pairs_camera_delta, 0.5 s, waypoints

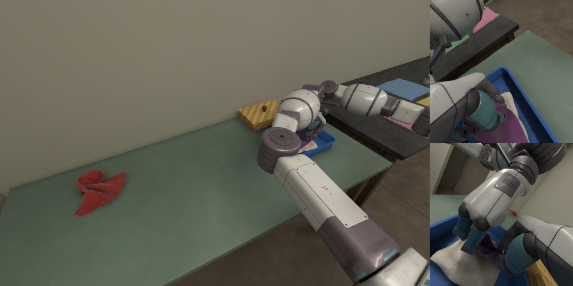R 456 -86 1141, -26 82 51, -87 3 -49, 2, tips 23 48 151, 31 70 154, 6 71 153. L 486 -29 1070, -26 82 51, -87 3 -50, 0, tips 23 -51 151, 31 -71 154, 5 -70 153. Base. Camera 773, -5 -76 -65

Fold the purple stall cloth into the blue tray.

R: position x=+3 y=+3 z=+4 rotation rx=+0.0 ry=+0.0 rz=-0.1 grip=-2 thumb thumb_x=+1 thumb_y=+18 thumb_z=-7 index index_x=-1 index_y=-15 index_z=-6 middle middle_x=+0 middle_y=-5 middle_z=-2 | L: position x=+3 y=+3 z=+4 rotation rx=+0.1 ry=+0.1 rz=+0.0 thumb thumb_x=+1 thumb_y=-14 thumb_z=-6 index index_x=-1 index_y=+13 index_z=-5 middle middle_x=+0 middle_y=+4 middle_z=-2 | base forward=+0 left=+0 turn_left=+0.0
